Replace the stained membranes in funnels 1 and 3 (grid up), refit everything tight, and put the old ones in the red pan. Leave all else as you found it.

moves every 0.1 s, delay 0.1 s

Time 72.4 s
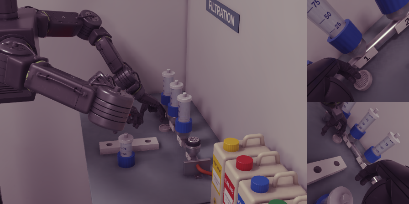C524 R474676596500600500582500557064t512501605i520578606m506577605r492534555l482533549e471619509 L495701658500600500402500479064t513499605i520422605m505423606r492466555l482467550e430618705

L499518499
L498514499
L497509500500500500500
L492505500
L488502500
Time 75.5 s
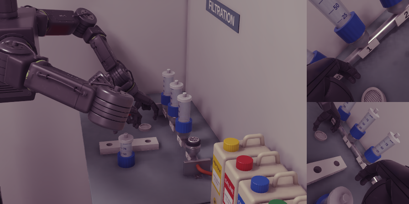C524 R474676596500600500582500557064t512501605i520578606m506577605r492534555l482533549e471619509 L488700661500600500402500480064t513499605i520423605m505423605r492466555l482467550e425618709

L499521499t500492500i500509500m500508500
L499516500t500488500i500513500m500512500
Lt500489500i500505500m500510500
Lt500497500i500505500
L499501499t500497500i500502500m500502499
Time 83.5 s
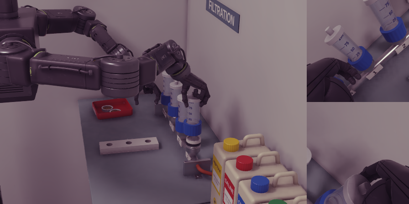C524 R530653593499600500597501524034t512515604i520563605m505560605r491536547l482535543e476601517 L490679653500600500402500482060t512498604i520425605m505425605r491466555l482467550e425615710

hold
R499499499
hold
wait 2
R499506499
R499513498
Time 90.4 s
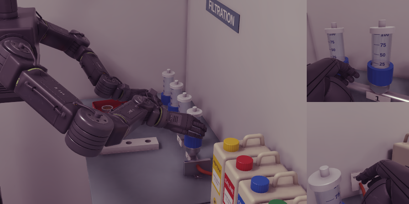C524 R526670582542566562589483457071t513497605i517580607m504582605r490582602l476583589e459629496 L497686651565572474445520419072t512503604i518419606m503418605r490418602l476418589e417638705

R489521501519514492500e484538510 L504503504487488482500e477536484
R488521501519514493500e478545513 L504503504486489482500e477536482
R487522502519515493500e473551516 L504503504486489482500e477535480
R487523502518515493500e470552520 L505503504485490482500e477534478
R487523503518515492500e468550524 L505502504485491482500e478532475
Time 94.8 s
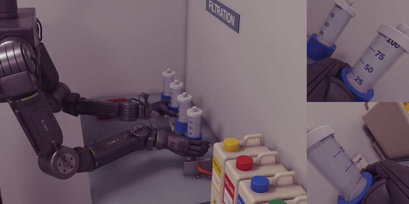C524 R534687596578521559560500420073t513497604i518582605m504582605r490582602l476582589e429675541 L522687650595521478478500403072t513503605i518418605m503419606r489417602l476418589e404675658

R465498490t500499500e475506482 L469498520i500499500
R466498486t500498500e476504479 L466499517i500498499m500499500
R486499475i500497501e485501479 L470499494t500495501i500498499
R510499466m500496500e500497480 L479500471
R525500478m500499500 L499500467
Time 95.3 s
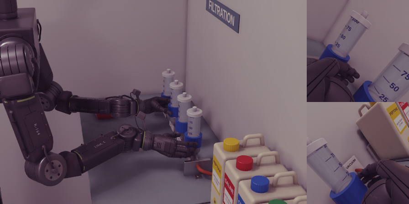C524 R523686592578521559560500420073t513498604i518583605m504583605r490582602l476582589e420677535 L513686656595521478478500403074t512505604i518419606m503418606r489418602l476418589e394677663

R528500500e524495507 L519500478t501500500e521499487
R526500518e528495518 L531500491t500501500
R525499525i500501500 L536499496i500505501m500504500
R513500526t501507502 L530499506i500507502m500506501
R496499523t500508502 L517499516m500505500
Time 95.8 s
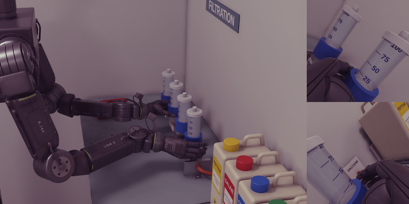C524 R533686592578520559560500420077t512492603i518581605m504581605r490582602l476582589e428676537 L518687649595521479478500402076t513503605i518414604m503415605r489417602l476418589e401676657

R481499512t500508502 L498498520i500506501m500501500
R471498500t500503500 L480498520i500502500
R465498491t500499499 L469498520i500499500m500499500
R466498487 L466499517i500497500m500499500
R486499475t500498500i499497501 L470499494t501495501
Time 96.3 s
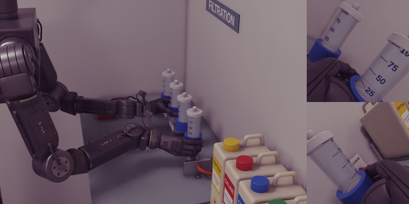C524 R528686595578521559560500420072t513499605i518584605m504584605r490582602l476582589e423677539 L518686654595521478478500403074t512507604i518421606m503419605r489418602l476418589e399676661

R510499466i499495501m500496501 L478500471t501494501e487504488
R525500478t500499500i500497500 L499500467t500496500
R528500499i501500500m499500500e524494506 L519500478t500500499
R527500517i500501500e527494518 L532500491t500502500
R524499525t501505501i500501500m500501500 L536499496i500505501
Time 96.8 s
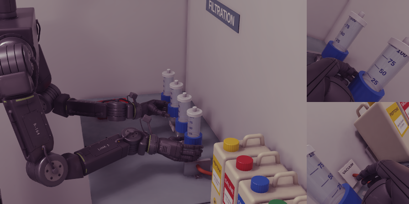C524 R529686587578520559560500420076t512492603i518581605m503581606r490582602l476582589e423676534 L512686649595521479479500402075t513501604i518414605m503415605r489418602l476418589e396677658

R512500526t501507502 L529499505i500507501m500506501
R497499523t501508502 L517498516i500507501r500501500
R482499512 L498498520i500506501m500501500
R471498500t500502500 L481499520i500501500
R464498491t500499500 L469499520i500499500m500499500
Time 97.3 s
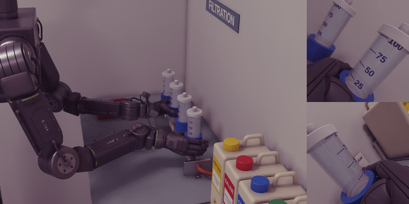C524 R533687596578521559560500420070t513499605i518582605m503582605r490582602l476582589e428676541 L523687651595521478477500403072t513505604i518420605m503419606r489418602l476418589e404675658

R466498487e476505479 L466499517t500496501i500498500
R487499475t499498500m500497500e486502478 L470499494t500495501i500498500
R510499466i500496501e501497479 L479499470t499494501e487505488
R524500478 L499500467
R527500499e523494507 L519500479t500500499
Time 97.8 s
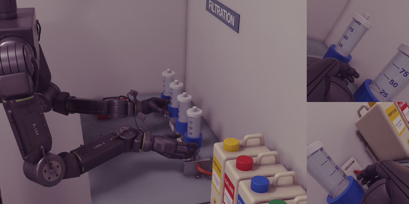C524 R524686591578521559560500420072t513497605i518582605m503582605r490582602l476582589e420677533 L512686654595521478478500403073t513504605i518419605m503418606r489418602l476418589e393677661

R527500517e528494518 L531500491t500501500
R525500525t501505501 L536499496i500505501m500504500
R513500527t501508501 L530499505t500501500i500507501m500506500
R497499524t501509502 L518498516m500505500
R481499512t501509501 L498498520i500506501m500501500
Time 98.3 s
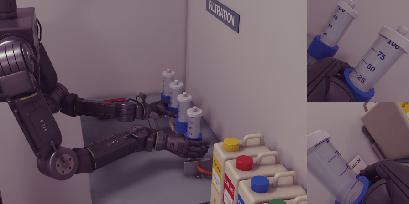C524 R534686593578520559560500420078t512491603i518581606m503581605r490582602l476582589e429675539 L520687649595521479478500402074t512503605i518415604m503417605r489417602l476418589e403676656

R471498499t500502500 L480499520i500501501
R464498491t500499500 L468499520i500499500m500499500
R466498487t500497500i500499500e476504479 L466499517i500498500
R486499475t500498500m500498500e486501479 L470499494t500496501
R510499466i500495501e501497479 L479499471t500494501i500499500e487504489
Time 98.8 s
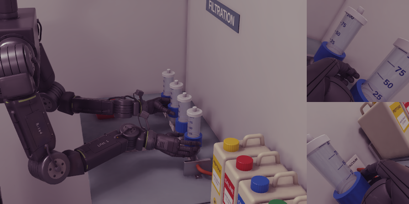C524 R525686593578521559560500420074t513498605i518585605m503584605r490582602l476582589e421677537 L515686655595521478478500403075t513507604i517420606m503419605r489418602l476418589e397677662

R525499478i500498500 L498500467
R527500500e523495507 L519500479t500499500
R526500517i500501500e527495518 L532500491t500501500
R525500525 L536499496i500505501
R513500526t501507501 L529499505t500501500i500507501m500505501
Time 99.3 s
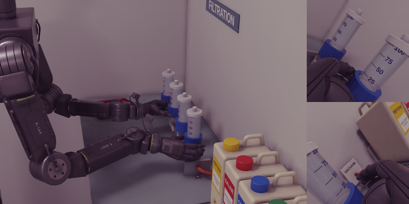C524 R531686590578520559561500420077t512492603i518581605m503582605r490582602l476582589e426676535 L515686649596521479479500402076t513502605i518413604m503414604r489416602l476418589e398677657

R497499524t501508502 L517498516m500504501
R481499512t500508502 L498498520i500506501m500501500
R471498499t500502501 L481499520i500501501
R464498491t500499500e475506482 L469499520i500499500m500499500
R465498488t500498499 L466498519i500498500
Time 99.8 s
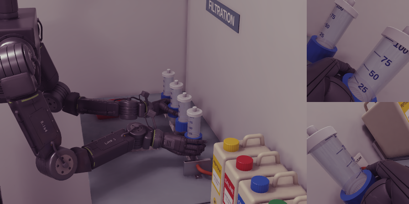C524 R530687596578521559560500420070t513500605i518583605m503582605r490582602l476582589e426676540 L521687653595521478477500403073t513506604i517421606m503419605r489418602l476418589e402676659

R479499484t500498499i500497500 L472499506t500496501
R495499481m500496500e491500487 L480499491t500494501
R504499483i500496501m500498500e497499492 L489500486t500494501e493501497
Ri500500501e499500497 L495500489t500499500
Ri500501500 Lt500501500
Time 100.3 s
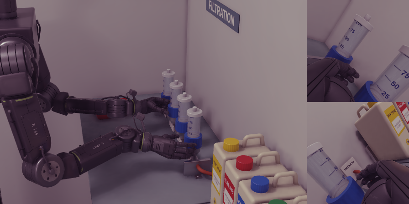C524 R523686590578521559560500420071t513497604i518581605m503581605r489582602l476582589e419677533 L511686654595521478478500403071t513502605i517419606m503418605r489418602l476418589e393677662

Rm500501500
R499499500
hold
R504499495 L498499493
R511499486 L497499482
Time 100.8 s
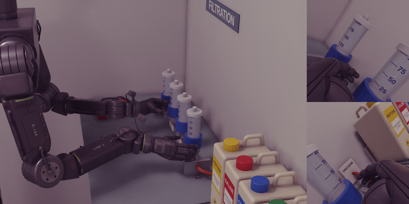C524 R524686588578521559560500420072t513497604i518582605m503582605r489582602l476582589e419677533 L510686653595521478478500403072t513503605i517419606m503418605r489418602l476418589e392677662

R517500489 L503499479
R520500503 L516499485
R522500518 L528499493
R526500525t500504501 L536500495
R521500526 L535500500i501507502m501505501
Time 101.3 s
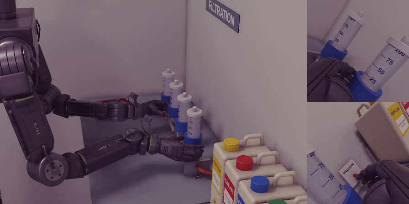C524 R530686588578520559560500420077t512492603i518582605m503582605r489582602l476582589e424677535 L513686649596521479479500402077t513503605i517413604m503414605r489416602l476418589e396677657

R506500526t501507502e511497522 L526499511i501507501m501506500r501504501e522493507
R488499518t501507502 L508498518i500508501m500502500
R475499505t500506501 L489498520r500501500
R467498495t500501500 L474499519i500499500m500499500r500499500
R463498489t500498499 L466499521i500497500
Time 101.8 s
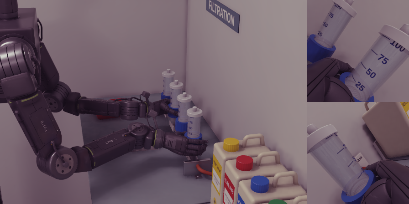C524 R532687596578521559560500420070t513499605i518582605m503582605r489582602l476582589e426676542 L522686652595521478477500403072t513505604i518422605m503419605r490419602l476418589e403676659

R475499481m500499500 L468499507
R499499468t500498500i500496501m500496500 L473499480t500495501
R519499470i500496501 L488500467t500494501
R527500488500500500500i500499500m500499500 L509500472t500499500
R527500509 L526500486
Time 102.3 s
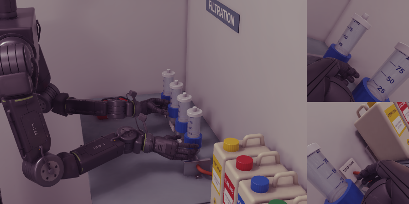C524 R526686588578521559560500420072t513497605i518581605m503581605r489582602l476582589e420677534 L511686651595521478478500403071t513502605i518419605m504419605r490418602l476418589e393678659

R527499522 L535499493
R520499527t500507501 L533499500i500506501m500505501r500502500
R505499526t500508501 L525499511i500506501m500505501
R488499518t500509501 L508499518i500506501m500502500
R475499505t500506501 L489498520i500504501m500499500
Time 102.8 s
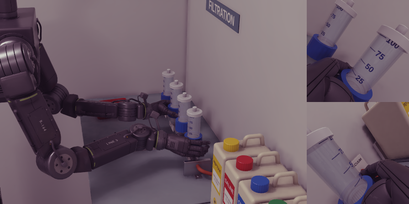C524 R535686595578521559560500420073t513495604i518581605m503581605r489582602l476582589e427676542 L522687649595521478478500402072t513503605i518418605m503419605r490418602l476418589e403676655

R467499495t500500501 L473498520i500500501m500499500
R463499489t500498500e473505482 L466498521i500498500
R475499481m500499500e481503478 L468499507
R499499469i500496501e497498474 L473500480t500495501e480504494
R519499470t500499500i500496501e512496482 L488500466t500494501
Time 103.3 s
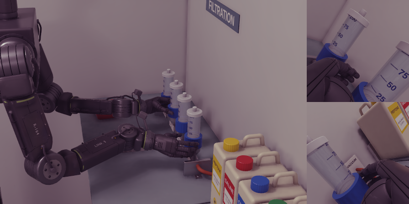C524 R524686593578521559560500420073t512498605i518584604m503583605r489582602l476582589e418678538 L514686656595521478478500403075t513507604i518419606m503418605r490418602l476418589e395677660

R527499489i500499500e521495499 L509500472t500498500
R527500509 L526500486t499500500
R526500522i500501500 L535499493t500501500
R519500526t501507501 L534499500i500506501m500505500
R505500526t501508501 L525499511i500507501m500506500
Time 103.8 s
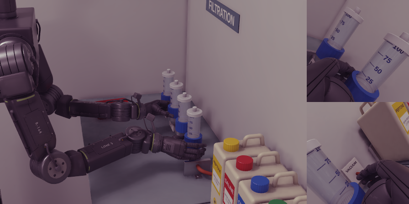C524 R532686591578521559561500420077t512491603i518581605m503582605r489582602l476582589e425676538 L517687649596521479479500402076t513502604i517414604m503414605r490415602l476418589e399677655

R489499518t501508502 L508498519m500502500
R476498506 L488498520i500504501
R467498495t500500501e477506487 L473498520i500499500m500499500
R462499490t500498500e473506481 L466498521
R475499481 L468499507i500498500e472503513
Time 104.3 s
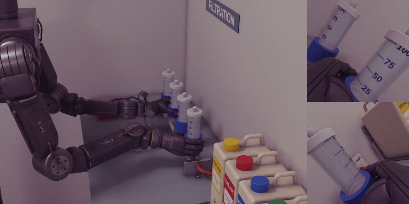C524 R529686595578521559560500420071t513499605i518583605m503582605r489582602l476582589e423677542 L520686653595521478478500403073t513505604i517421606m503419605r490418602l476418589e400677658

R499499468t500499499i500495501 L473500480t500494501
R519499470m500497500 L488500467t499494501
R527500489i500499500m500499500 L509500472t499499500
R527500509 L526500485t500501500
R526500522i500501500 L535499493
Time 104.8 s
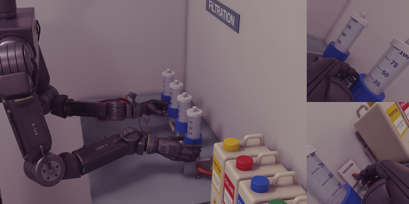C524 R528686587578521559560500420073t513495604i518581605m503581605r489582602l476582589e421677535 L511686649595521479478500402073t512502605i517416605m503417605r490418602l476418589e394678656

R520500526t500506501 L534499500i501506501m501505501
R505500526e511498521 L525499511i501506501m501505501
R489500518t500506501 L509498518i501506501e507496515
R476499505t500504501 L488498520i500504501m499500500
R467498495t500500501m500501500 L473498520i499500500m500499500
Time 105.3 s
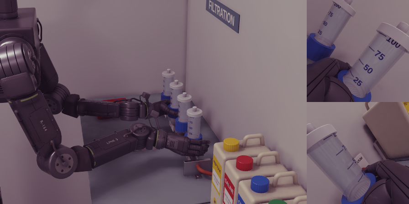C524 R534687596578521559560500420071t513498604i518582605m503581605r489582602l476582589e427676543 L523687651595521478478500403071t513503604i518420605m504419605r490418602l476418589e404676655

R462498489t500498500 L466499521i500498500m500499500
R474498481 L468499507t500497501
R499499468i500495501m500496500 L473500480t499495501
R519499470e512496481 L487500467t499494501e494504482
R527500489i500499500m500499500e522495498 L509500472t500498500e513501484
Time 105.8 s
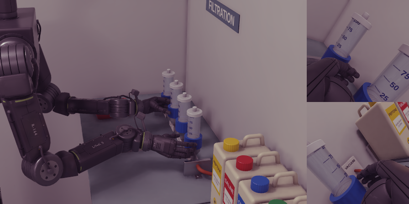C524 R523686592578521559560500420073t513497605i518583605m503583605r489582602l476582589e418678536 L513686655595521478478500403074t513505604i518419605m504418605r490418602l476418589e393678659

R527500509e525495514 L527500485t500501500
R527500523i500501500e526495525 L535499493t500501500
R520500527t501507501e521496527 L532499498t500501500i500506501m500505501
R506500527t501508502e509498524 L520499504
R488499518t501507502e495502513 L496499510i500506501
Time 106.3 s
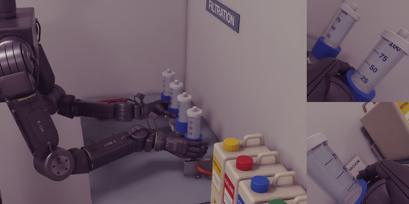C524 R534686593578521559561500420076t512493603i518582605m503581605r489582602l476582589e427676540 L519687649595521479479500402075t512503605i518415604m503417605r489416602l476418589e401677654

R475498505t501505501 L468498513i500505501
R467498494t500501500 L458498513m500499500
R462498489t500498499 L467498509i500499500
R470499486 Li500498500
R487500480t500498500i500495501 Li500498500
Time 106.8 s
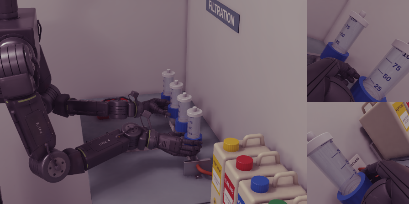C524 R526686594578521559560500420074t513499605i518586605m503585605r489584602l476582589e421678540 L511686652595521478477500403071t512503605i518421605m503419606r490418602l476418589e393678659

R500500480i499493501m500495500
R505500486i500497500m500499500
Ri500501500
R501499497i500502500
hold
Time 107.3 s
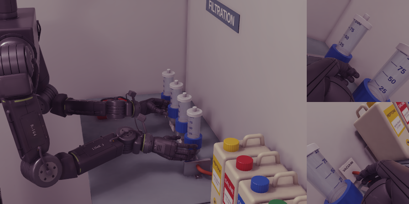C524 R524686589578521559560500420071t513497605i518580605m503581605r489582602l476582589e417678535 L510686653595521478478500403072t512503605i518419605m503418606r490418602l476418589e392678659

hold
R506499491e507497493 L497499488
R514499485e512496491 L498499479
R520500494e518496500 L509499480
R522500510 L523500489
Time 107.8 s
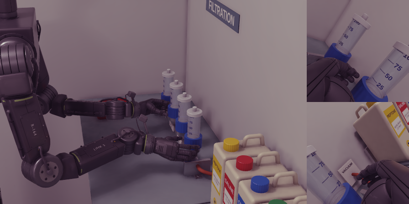C524 R526686586578521559560500420072t513497605i518582605m503581605r489582602l476582589e419677534 L510686650595521478478500403072t512503605i518419605m503418606r490418602l476418589e392678657

R524499523 L533500495
R526500528t502506501 L540500497m501504500
R515501527t502507501 L534500505i501507502
R498500523t501507501 L520499515i500507501m500505500e516494512
R481498511t501507501 L498498520i500506501m500501500
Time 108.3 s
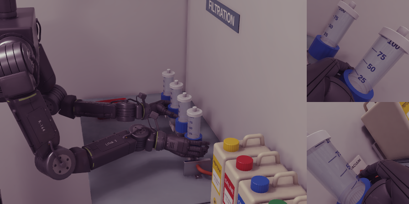C524 R534687594578521559560500420075t512494604i518582605m503581605r489582602l476582589e427676542 L521687649595521479478500402074t512503605i518416605m504418605r489417602l476418589e402676654

R470498500t500503501 L480498520i500502500m500499500
R464498492t500499500e474506483 L469498520i500498500
R465499488e475505480 L466499519t500496501
R478499484t500498500 L472499506i500498500
R495499480500499500500i500495501 L480499491t500494501
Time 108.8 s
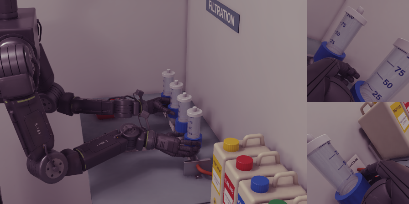C524 R525686594578521559560500420074t513498605i518586604m503585605r489583602l476582589e419678539 L516686655595521478478500403076t513507604i518419606m504418605r490418602l476418589e396677660

R509499485500495500500i500496501 L493499485t500494501
R516500493500489500500i500499500e512496485 L506500486500498500500t500499500
R517500501500485500500e513495487 L513500490500497500500t500501500
R515500505500483500500t500502500i500498500m500497500r500497500e515494486 L514499493500497500500t500499500i500502500m500503501r500503500
R510499506500483500500t500508500i500493500m500491500r500491500l501495502e515494486 L511499496500497500500t500493500i500507500m500509501r500508500l501505502
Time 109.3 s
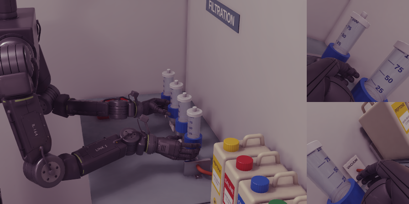C524 R527686590572521566568500426071t513497605i518581605m503582605r489582602l476582589e420677533 L513686652596521480479500402071t513502605i518419606m504418605r490418602l476418589e395678657

R507498505500484500500t500511500i500488500m500488500r500487500l501491503 L509499498t500489500i500511500m500512500r500512500l501509503
R504498503500489500500t500510500i500489500m500488500r500488500 L505499498500498500500t500490500i500511500m500511500r500512500l500508502
Rt500499500i500489500m500491501r500488500l500491501 Lt500490500i500498500m500499500r500512500l500510501
R500499501t501511500i500496500m500498500r500499500l500495500 L501499498t500490500i500504500m500502500r500501500l500503500
Rt502527497i500491499m500497499r501498500 Lt501477497i499512499m500507498r500503500
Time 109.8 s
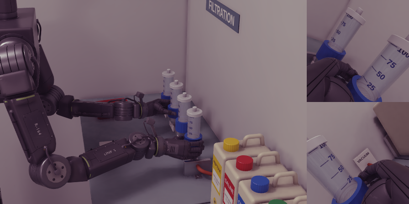C524 R530686592558521578580500440055t513503605i517570606m503571606r489569602l477572592e426675527 L517686652596521483483500401056t513494605i518426606m503426606r489428602l477429592e399677654

Rt503539492i500486498m500494498r501497500 Lt503467493i499519498m500512498
Ri500484498m500492498 Lr501505500
Rt503536491i500481497m501488498l500498500 Lt503467492i500520498m500514498r501506500l500502500
R500499501500501500500 L500499500500501499500
R500499502500506500500 L501499501500507499500
R499499502500513499500t502536492 L501499501499514499500
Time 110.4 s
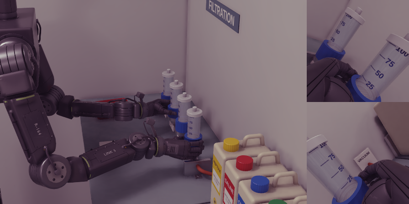C524 R529686592558521579580500441052t513506605i518571605m504572605r489570602l477568591e426675527 L517686651596521483483500402053t513492605i518427605m503426605r490427602l477431592e399677654

R498499503500518499500 L501499502499519500500
R498499503500521500500 L501500502499521500500
R498499503500522500500 L501499502500522500500e496493533
R499499503500523500500 L501499502500523500500
R499499503500523499500e497500541 L502499501500523500500
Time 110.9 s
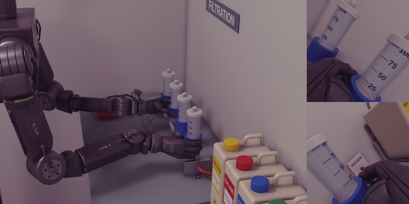C524 R529686592574522564566500425053t513506604i518571605m504571605r489570602l477568591e420678540 L517686652590521462461500408053t513492605i518427605m503426605r490427602l477431592e397676665

R499499503500522499500e503497534 L502499501499522500500
R500498503500516499500 L501499501499516500500
L500499500499510500500t501466492m501512499
hold
R501499500
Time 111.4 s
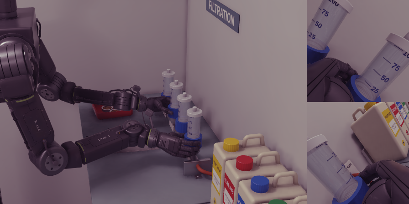C524 R529686592587521545546500411053t512506604i518571605m504572605r489571603l477568591e419677551 L517686652579521442441500420053t513493605i518428605m503427605r490427602l477431592e397672676

R501499500500503500500
Rt504536492m500489498r501495499
hold
R500499500t502519498i499490499m500494499r500498500 Lt500482498i500509500m500506500r500503500
Rt499500500i500499500m500499500r500500501 L498499500t500499500i500500501m500501500r500501500
R499499500t500499500i500501500m500501500r500501500l500501500 Lt500501500i500499500m500499500r500499500l500499500
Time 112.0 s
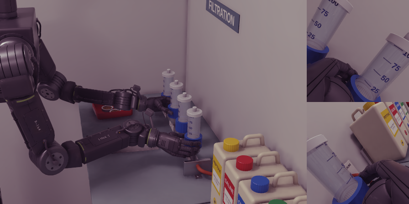C524 R529686592587521545546500411054t512505604i518571605m504572605r489571602l477568591e419677552 L517686652578521441440500420054t513493605i518428605m503427605r490427602l477431592e397672677

R498499499t500499500i500501500m500502500r500501500l500502500 L497499501t500501500i500499500m500498500r500498500l500498500
Rt500499500i500502500m500502500r500502500l500503500 L497499501t500501500i500498500m500498500r500498500l500497500
R496499498t500498500i500503500m500503500r500503500l500504500 L496499501t500502500i500498500m500498500r500497500l500497500
R493499496t501492500i500508500m500508500r500508500l500509499 L494499503t500509499i500493500m500492500r500492500l501493499
R487499494t501490500i500510501m500512500r500511499l500512497 L489500507t500512499i500489499m500487500r500490500l500490497
